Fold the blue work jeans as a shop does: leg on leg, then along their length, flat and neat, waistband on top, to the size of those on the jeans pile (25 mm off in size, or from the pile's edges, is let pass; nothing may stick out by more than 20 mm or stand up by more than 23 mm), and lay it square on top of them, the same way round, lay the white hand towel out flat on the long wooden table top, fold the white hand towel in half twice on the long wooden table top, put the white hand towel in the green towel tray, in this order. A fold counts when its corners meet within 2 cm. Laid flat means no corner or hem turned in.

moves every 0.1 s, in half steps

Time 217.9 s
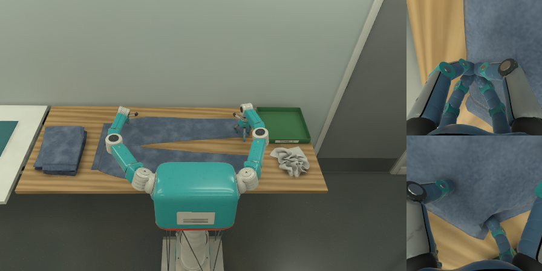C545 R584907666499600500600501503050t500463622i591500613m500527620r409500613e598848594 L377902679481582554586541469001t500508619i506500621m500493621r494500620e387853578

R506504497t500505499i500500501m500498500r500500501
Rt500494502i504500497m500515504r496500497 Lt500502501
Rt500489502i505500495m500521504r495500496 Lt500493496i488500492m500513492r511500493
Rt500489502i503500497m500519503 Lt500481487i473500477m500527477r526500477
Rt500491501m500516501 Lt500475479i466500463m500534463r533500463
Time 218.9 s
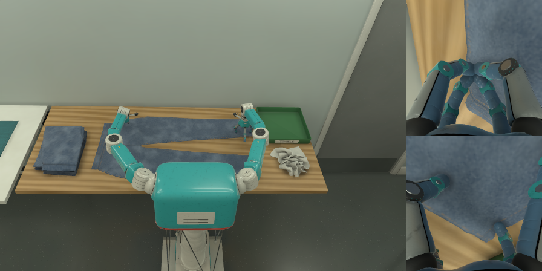C545 R584906666500600501600500503081t500455623i592500612m500549623r406500610e598848594 L377902679481582554586541469003t500509620i506500620m500492620r494500620e387853578

Rt500511499i503500497m500483499r499500499
Rt500521496i501500500m500468494r502500502 Lr498500501
Rt500528492i498500502m500459488r504500504 Lt500492496i489500493m500512493r510500494
Rt500521494i496500503m500473491r506500505 Lt500480487i474500477m500526478r527500478
R504504498t500512498i495500504m500490498r506500504 Lt500474479i468500464m500533464r533500465
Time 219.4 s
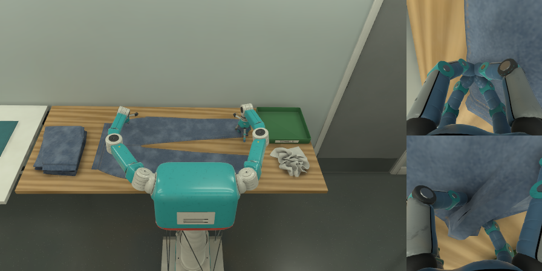C545 R584907665499600500600501503017t500481617i590500614m500512614r411500614e598848594 L377902679481582554586541469000t500506619i505500619m500494619r495500618e387853578

Rt500503502i495500504m500503504r505500504 Lt500482486i475500475m500526475r526500476
R500500498t500499504i496500503m500507506r504500503 Lt500488491i482500485m500518485r518500486
R502504498m500506505r504500503 Lt500495496i491500494m500510493r510500494
Rt500501502i500500499m500502503r501500500 Lt500501500i499500500m500502499r501500500
R504508498t500505501i503500498m500495500r497500498 Lt500504502i503500503m500497502r496500503
